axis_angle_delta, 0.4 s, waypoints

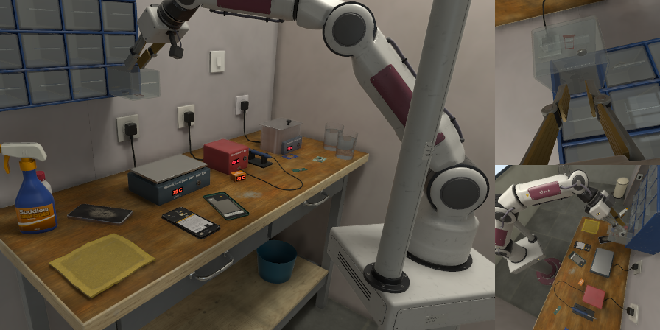R 440 672 1242, 60 48 -63, -62 78 0, 27. Camera -583 601 1354, 90 -22 -37, -21 -98 5

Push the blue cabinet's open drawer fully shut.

position: -4.3 -3.3 1.2; rotation: 0.58 -0.80 -0.18 8.5
